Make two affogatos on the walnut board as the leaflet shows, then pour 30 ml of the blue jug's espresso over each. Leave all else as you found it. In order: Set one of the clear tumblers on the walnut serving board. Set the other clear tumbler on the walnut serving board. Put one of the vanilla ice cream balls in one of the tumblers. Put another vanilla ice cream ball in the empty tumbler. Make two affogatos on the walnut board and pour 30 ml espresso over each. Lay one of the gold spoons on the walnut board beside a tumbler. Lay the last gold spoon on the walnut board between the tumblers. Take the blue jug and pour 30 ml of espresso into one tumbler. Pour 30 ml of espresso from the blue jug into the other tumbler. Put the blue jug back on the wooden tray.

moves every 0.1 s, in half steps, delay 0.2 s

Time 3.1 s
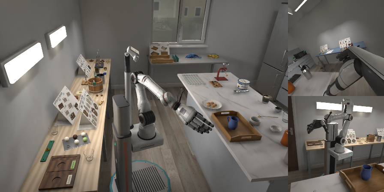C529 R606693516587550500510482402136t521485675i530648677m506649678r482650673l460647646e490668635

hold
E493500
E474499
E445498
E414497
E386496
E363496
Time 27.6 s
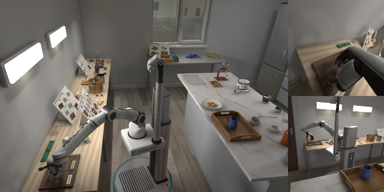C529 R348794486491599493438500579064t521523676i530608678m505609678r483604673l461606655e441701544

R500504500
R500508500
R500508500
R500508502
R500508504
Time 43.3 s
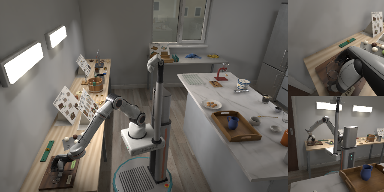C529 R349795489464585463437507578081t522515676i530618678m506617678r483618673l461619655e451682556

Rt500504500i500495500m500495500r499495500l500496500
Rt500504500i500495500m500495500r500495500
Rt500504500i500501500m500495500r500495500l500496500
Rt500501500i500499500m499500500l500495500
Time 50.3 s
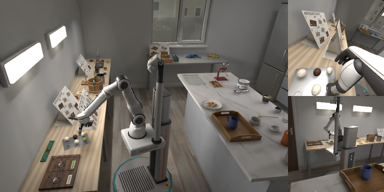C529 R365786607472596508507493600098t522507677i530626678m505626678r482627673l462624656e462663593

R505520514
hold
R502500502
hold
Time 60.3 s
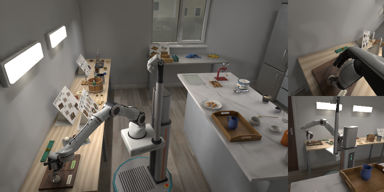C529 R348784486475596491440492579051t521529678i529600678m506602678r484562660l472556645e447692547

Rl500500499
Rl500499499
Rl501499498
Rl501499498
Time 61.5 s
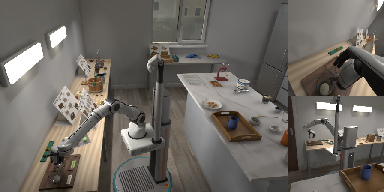C529 R345781502473596494452492587052t521529678i529602678m506603678r484562660l473552639e447688552

R482498625502532500500l500498498
R481498628502532500500l500499498
R478498626502532500500l500499498
R480500624502532500500l500499498
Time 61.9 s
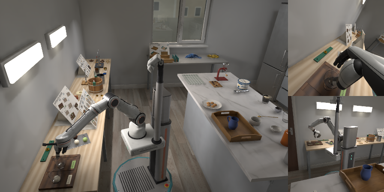C529 R341781529472596500473492596052t521529678i529602678m506603678r484562660l473550636e444683561

R480500624502532502500l500499498
R480498624502530502500l500499498
R478498626502532500500l500499498
R478504626502532500500l500499498
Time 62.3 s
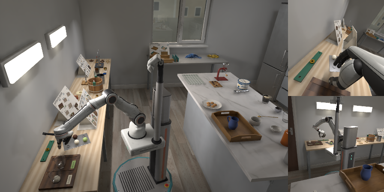C529 R336781556472596507496492600052t521529678i529602678m506603678r484562660l473548633e440681569

R480516620502532500500l500499498
R481530612502532502500l500499498
R486544589502526502500l501499498
R490548567502520502500l501499498
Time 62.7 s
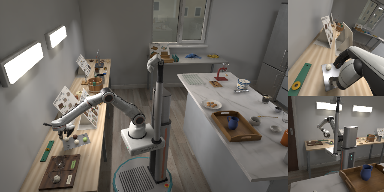C529 R332783583475596513520492598052t521529678i529602678m506603678r484562660l472547631e434683577

R495542542502514500500
R497530522502510500500l501500498
R499514508
Rl501500498
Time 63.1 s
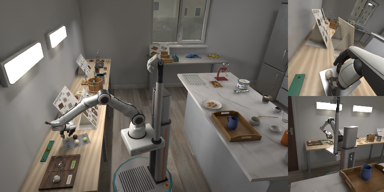C529 R330793596477596517533492594052t521529678i529602678m506603678r484562660l473546628e427688581

Rl501500498
Rl501500498
R502498502l501500498
R502500502l501500498
R498516504l501500498
R495538508l500500498
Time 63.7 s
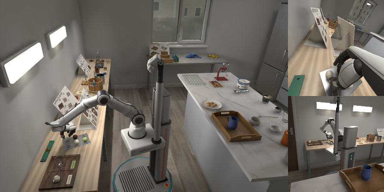C529 R330794597477596518534491593052t521529678i529602678m506603678r484562660l475546624e425690581

R493548511l500499498
R493544509l500499498
R493540509l500499498
R492534507l500500498
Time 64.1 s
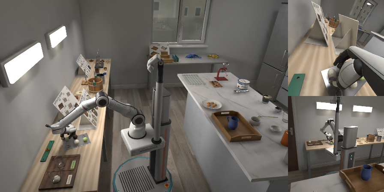C529 R328802598477596518534491593052t521529678i529602678m506603678r484562660l476545621e423693581

R496522504l500500498
R500506502l500500498
Rl500500498
Rl500500498
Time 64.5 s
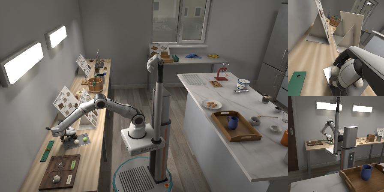C529 R327809599477596518534491593052t521529678i529602678m506603678r484562660l476545619e419698581

Rl500500498
Rl500500498
Rl500500498
R502500498l500500498
Rl500500498
Rl500500498
Rt500501499l500500498
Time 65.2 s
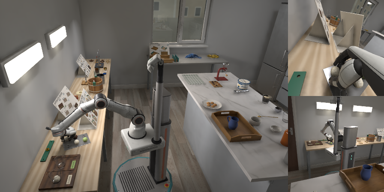C529 R327809599477596518534491594052t521529678i529602678m506603678r484562660l476545614e419698581

Rl500500498
Rt500512500i501496501m499496501l500500498
Rt500510500l500500498
Rt500510500m500496501l500500498
Ri500496500m500496500l500500498
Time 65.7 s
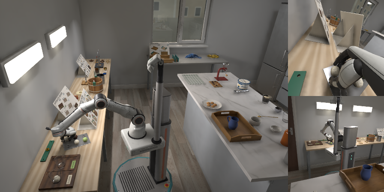C529 R327809599477596518534491593047t521533677i530601679m506602678r484562660l475545611e419698581

Rt500503500i500496500m500495500l500500498
Rt500503500i500495500m500495500l500500498
Rt500504499i500495500m501495500
Ri500494499m501495499l500501498
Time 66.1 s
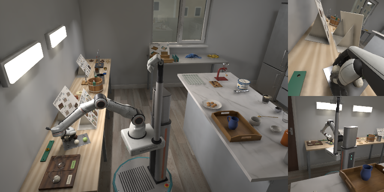C529 R327809599477596518534491594033t521542677i530596679m505596679r484562660l475545608e419698581

Rt500500499i499494499m500494499
Rt500498500m500496499l500501498
Rl500500498
Ri500499500l500500498
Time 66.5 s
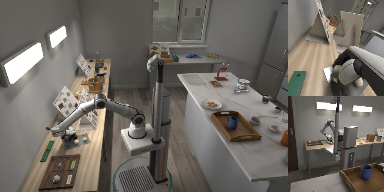C529 R327809599477596518534491594023t521545676i530588678m506590678r484562660l475546605e419698581

Rl500500498
R502486500500498500500
R504458496498494500500
R507430482498490500500
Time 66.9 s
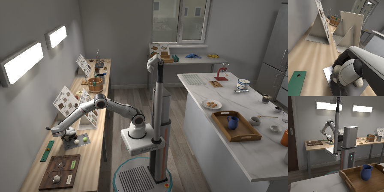C529 R327809599477596518534491594023t521543676i529586678m506588678r484562660l475546603e419698581

R511414457500482500500
R518414435502474500500
R521420420500472500500
R522432410500470498500
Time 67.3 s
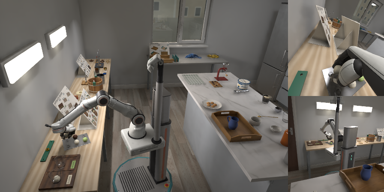C529 R328796594475596515526492596023t521543676i530586678m506588678r484562660l475546602e426689581

R523450402500468498500
R525470396500468498500
R525484390500470500500
R527496390498470500500
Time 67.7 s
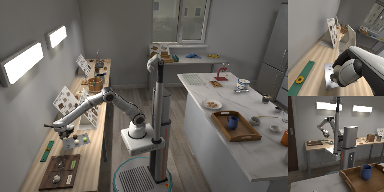C529 R332782575473596509504491600023t521543676i530586678m506588678r484562660l475546602e437680577

R527500388498468498500
R527498390498470498500
R525498392498470498500
R523500400498472500500
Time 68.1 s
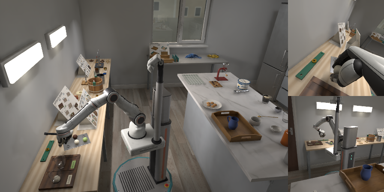C529 R337780550472596503481491598023t521543676i530586678m506588678r484562660l475546602e443679570

R520504414498474500500
R516512433498480498500
R509520461496486498500
R505522484496492500500
